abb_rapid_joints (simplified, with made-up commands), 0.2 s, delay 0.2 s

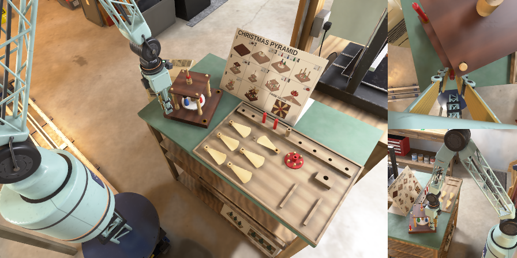R joints 5 35 133 0 12 10, 580 -46 68, 0 0 -100, -25 -97 0, 26. Torso joints 173. Base. Camera 194 -720 903, 36 47 -81, 66 -74 -13
MoveAbsJ [4.8,35.1,132.9,0.1,12.1,9.7], v10, fine, tool0;
g_MoveTo 25.6;
Set_torso [172.7];
Set_base [0.0,0.0,0.0];

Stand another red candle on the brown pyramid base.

MoveAbsJ [4.8,30.8,132.2,0.1,17.0,9.8], v200, fine, tool0;
Set_base [0.0,0.1,0.0];
